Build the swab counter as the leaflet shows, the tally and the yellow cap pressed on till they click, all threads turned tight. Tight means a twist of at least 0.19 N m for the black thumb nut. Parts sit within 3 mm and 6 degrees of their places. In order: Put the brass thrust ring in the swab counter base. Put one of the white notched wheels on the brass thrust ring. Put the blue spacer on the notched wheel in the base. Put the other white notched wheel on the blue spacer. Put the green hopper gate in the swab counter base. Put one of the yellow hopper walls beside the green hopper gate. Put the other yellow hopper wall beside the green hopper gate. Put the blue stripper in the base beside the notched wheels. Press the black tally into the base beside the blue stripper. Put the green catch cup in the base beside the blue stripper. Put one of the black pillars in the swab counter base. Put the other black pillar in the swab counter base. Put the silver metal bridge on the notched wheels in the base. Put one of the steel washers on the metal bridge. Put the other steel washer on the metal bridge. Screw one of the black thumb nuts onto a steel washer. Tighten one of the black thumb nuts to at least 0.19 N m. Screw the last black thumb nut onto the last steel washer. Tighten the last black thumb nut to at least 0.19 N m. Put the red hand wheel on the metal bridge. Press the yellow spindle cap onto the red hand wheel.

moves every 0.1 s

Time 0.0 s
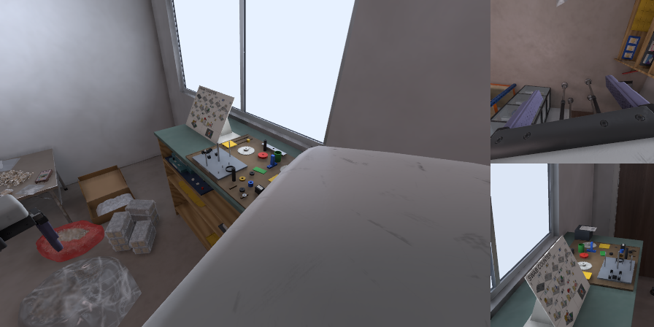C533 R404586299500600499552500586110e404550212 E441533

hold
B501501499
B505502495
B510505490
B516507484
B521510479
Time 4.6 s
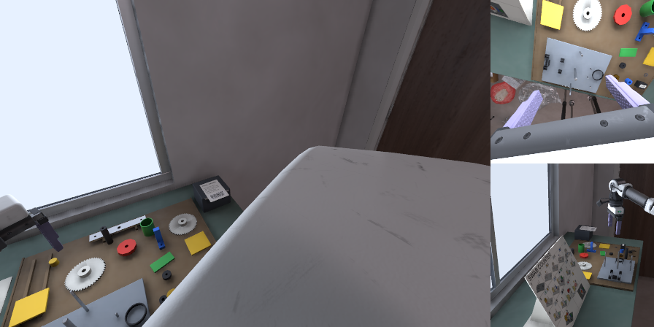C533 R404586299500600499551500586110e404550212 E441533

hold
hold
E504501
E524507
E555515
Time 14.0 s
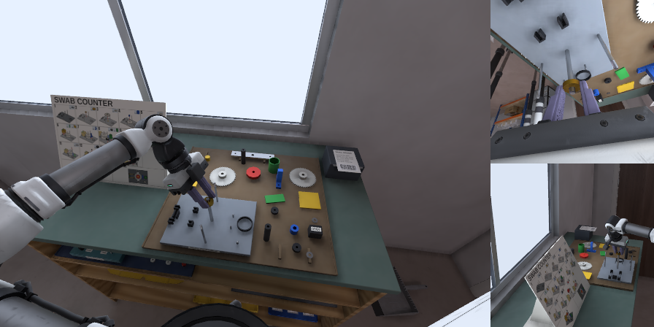C544 R477618337546587480540501592027e408566268 E480543

R500539501
R500541500e499516501
R499539500e500515502
R500529500
R500517501
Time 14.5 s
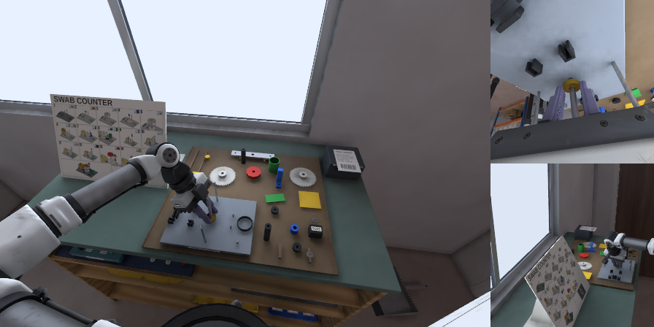C544 R477637336546586480540501592027e408574269 E480543

R500507500
hold
hold
hold
R500500500500499500513
hold
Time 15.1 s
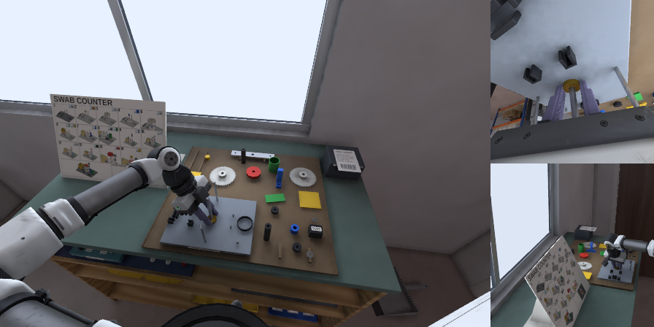C544 R477639337546587480539500592027e408575269 E480543

R500500500500500500500
hold
hold
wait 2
R500493500
R500484500
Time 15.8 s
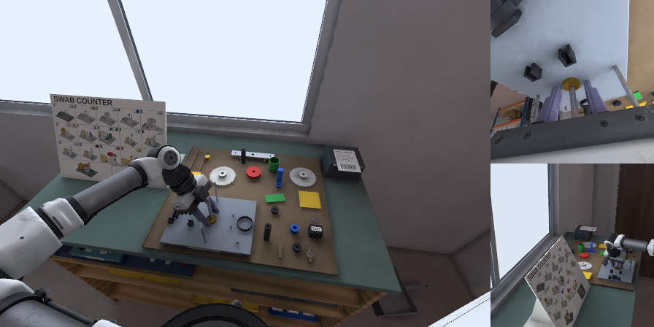C544 R477637337546587480539500592040e408574269 E480543

R500468500
R500455500
R500448499
R500449501500499500506
R501454513500495500500
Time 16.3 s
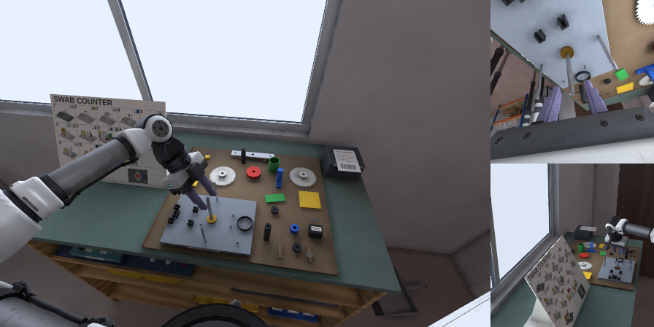C544 R477614337546587481538500592040e409564268 E480543

R503463528500491500500
R504482543499488500500e510488527
R505501554499486499500e512495533
R505515558500485499500e513504535
R506522557501484500500
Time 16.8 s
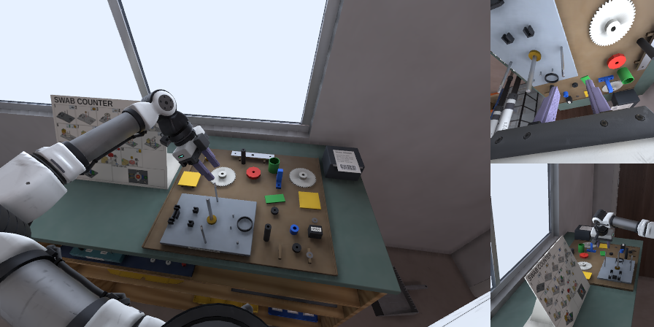C544 R479611361550586491516501599046e414560282 E480543

R505527555501484500500
R504531552500484500500
R504533545500486500500
R503532536501488501500
R502528523501490500500
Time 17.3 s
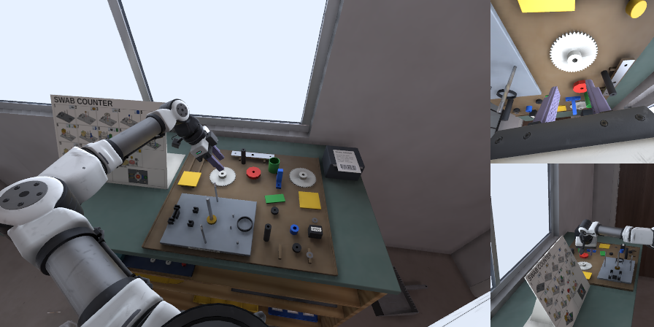C544 R481626384550587503492501600046e421567297 E480543

R500522512501493500500
R500513505501496500500
hold
R500501500
hold
R500502500
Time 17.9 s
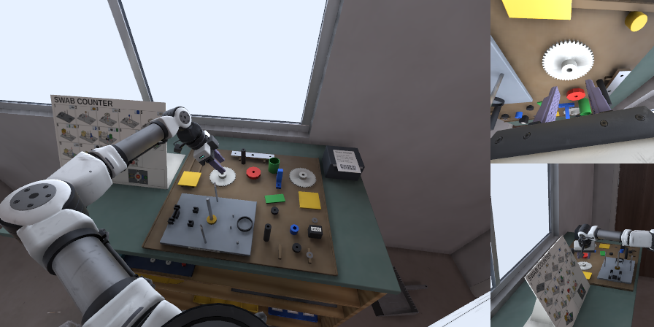C544 R481630386550586506487500599046e422570298 E480543

R500508500
R500515500
R499521500
R499523500500500501500
R500519500
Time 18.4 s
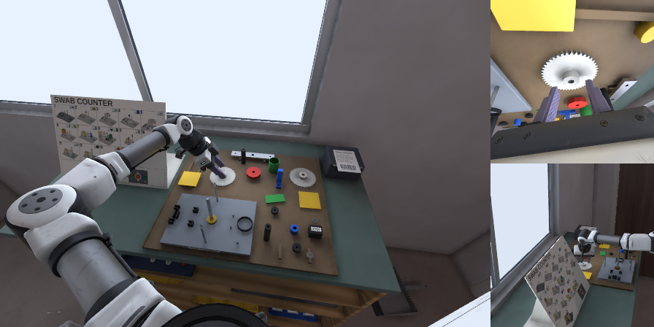C544 R481637386550586506487500599046e422574298 E480543

R501512500
R500505500
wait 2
R500500500500500500460
R500500500500500500460
R500500500500500500460
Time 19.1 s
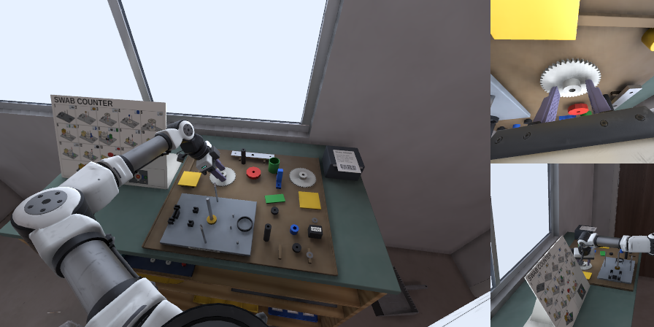C544 R481641386549587506487500599046e422576298 E480543

hold
R500500500500500500460
R500500500500500500471
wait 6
R499493500
R499484499
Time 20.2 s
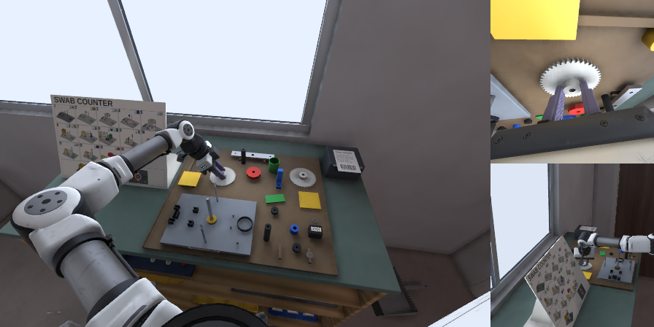C544 R481641386549587506487500599028e422575298 E480543

R499466496
R500452492
R499446484e493468485
R498450475e490469478
R497456465e487473470
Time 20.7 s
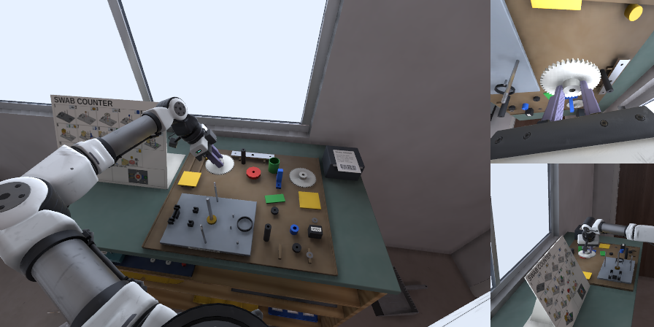C544 R481618379549587507487500599028e419563292 E480543

R496463458e485478464
R496471452e484482458
R496478448e485485454
R496486445499501500500
R495493444
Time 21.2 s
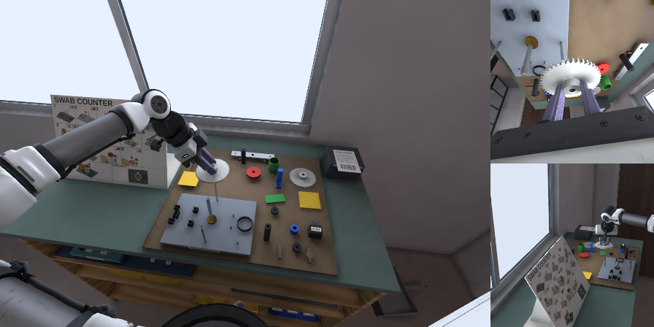C544 R479604355549587506487500599028e411553270 E480543

R495502448
R496510455
R498514473
R499514490
R500509499
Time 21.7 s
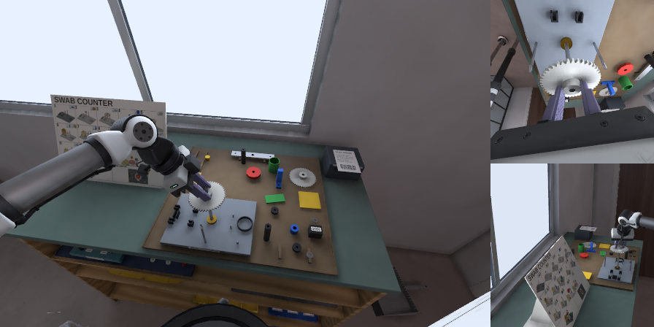C544 R477608337549587506488501599028e408555253 E480543

hold
R500500500
hold
hold
R500502500
R500505500
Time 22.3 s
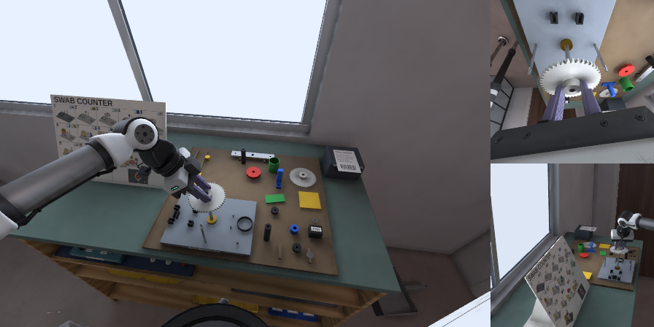C544 R477609337549587505488501599028e408556253 E480543

R500507500501500499500
R500506500
R500503500
R500501500
hold
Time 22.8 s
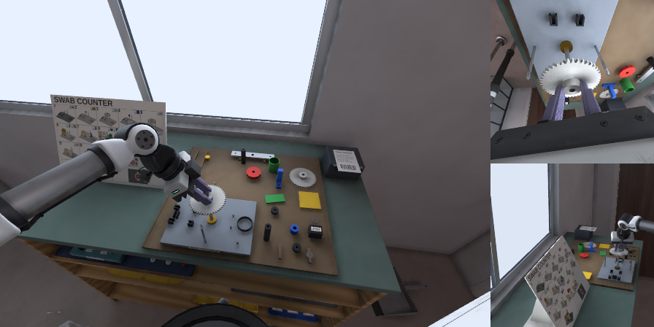C544 R477612337550587506488500599028e407557253 E480543

hold
R500512500
R500525500
R500535500e499511505
R500537501e499513506
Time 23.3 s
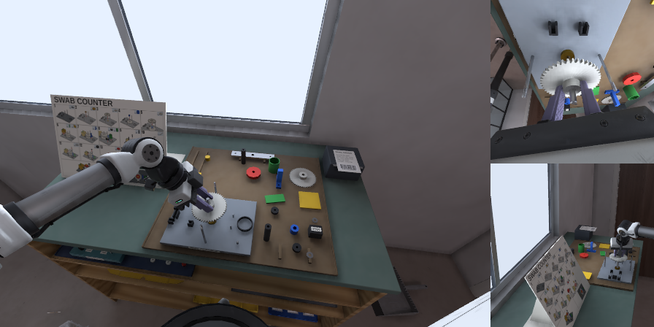C544 R477622337550587506488500599028e407561254 E480543

R500538500500500501500
R500536500
R499526500
R499515500
R500506500
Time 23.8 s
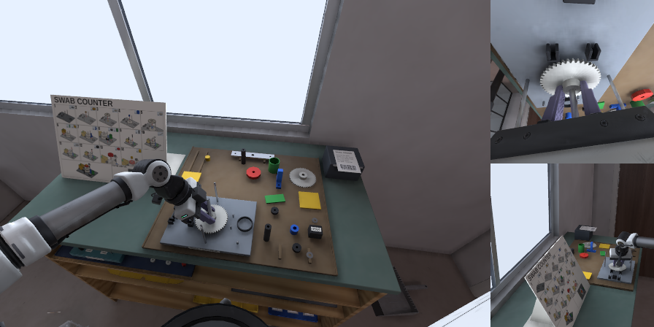C544 R477636337549587506488500599028e406567256 E480543

hold
R500501500
hold
R500501500500500500512
hold
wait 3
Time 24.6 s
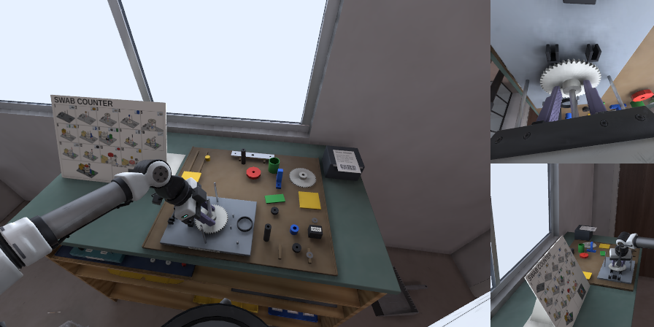C544 R477636337549587506488500599040e406568256 E480543

hold
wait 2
R500494500
R500485500
R500471500
R500459500
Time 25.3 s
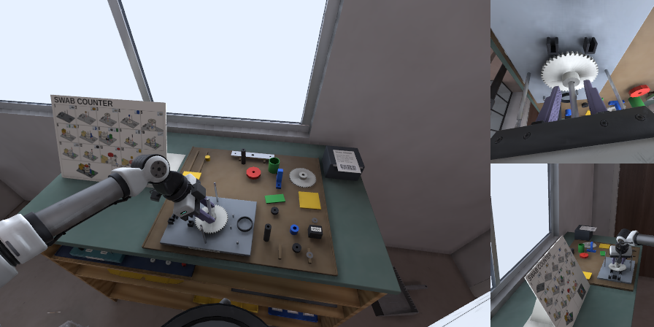C544 R477630337549587506488500599040e406565255 E480543

R500452500
R502453499500501500500
R515465497500506503500
R531480495499511507500
R542495494499514509500e513474538
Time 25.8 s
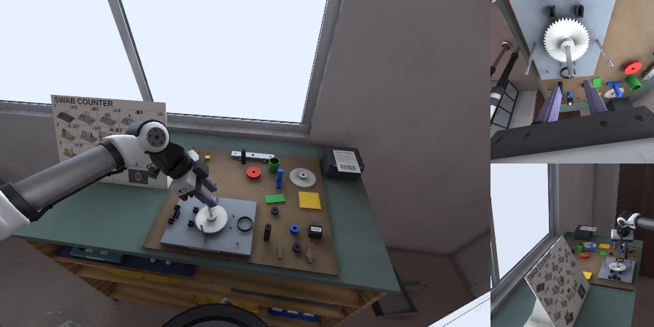C544 R483611336545589502495500600040e409554259 E480543

R546504494500515510500
R546508493501516510500
R546510493501516510500e520493550
R545511494502515510500e522502552
R545513494503515510500e527502553
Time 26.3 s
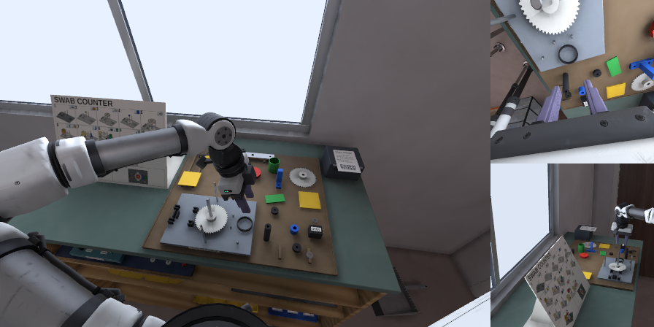C544 R506614333527596493523501597040e418547283 E480543

R545513495503516510500e530507555
R545515495504516510500e535506554
R544518496504515509500
R542520496505515509500
R536520496505514508500
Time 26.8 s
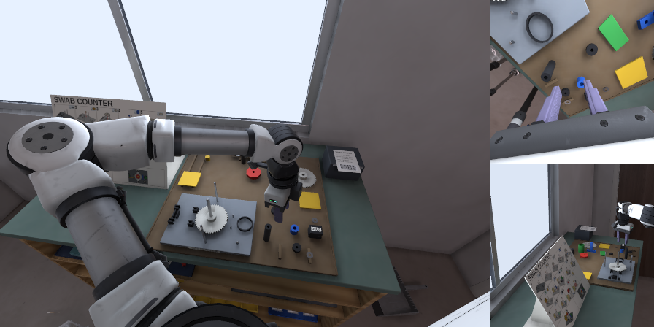C544 R528623330508600495548500587040e438547309 E480543

R529521497504512507500
R519519499503509505500
R510516500503506503500
R504509500502503501500
hold
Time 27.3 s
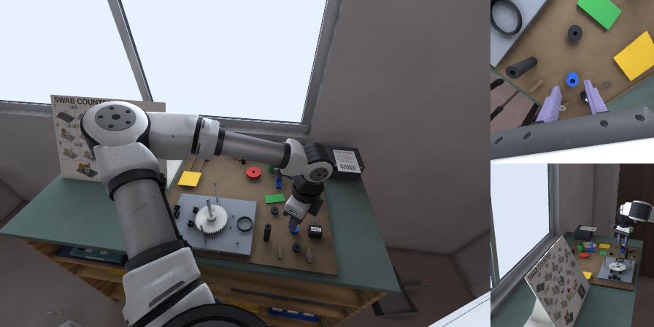C544 R537632330500600500561500580040e451548319 E480543

hold
hold
R500507500
R500515500500501500500
R500522500
R500523500
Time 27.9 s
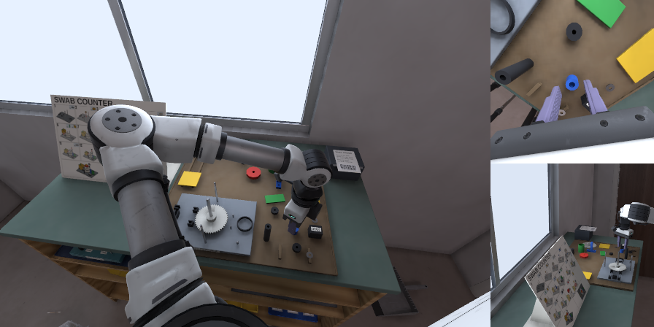C544 R537637330500600500561500579040e452551321 E480543

R500518500
R500511500
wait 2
R500500500
R500500500500500500460
hold
